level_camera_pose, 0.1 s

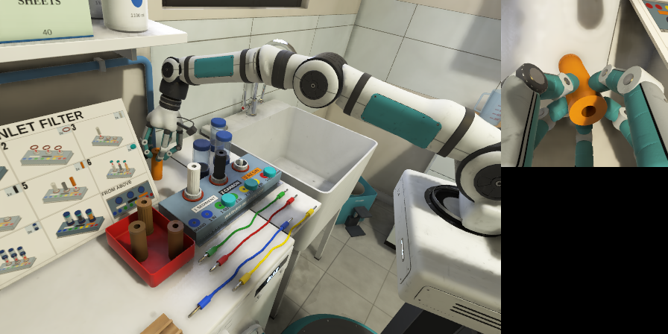R -214 510 750, -20 95 -24, -98 -21 -4, 28, tips 0 -22 146, 20 -8 146, 12 18 146, -13 17 145, -22 -6 146. Base. Camera 599, 8 57 82, 99 -14 0
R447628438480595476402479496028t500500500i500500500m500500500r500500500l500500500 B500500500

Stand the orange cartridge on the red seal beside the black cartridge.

R447625438480595476402478496013t500527482i464512472m478468472r522471473l535510473
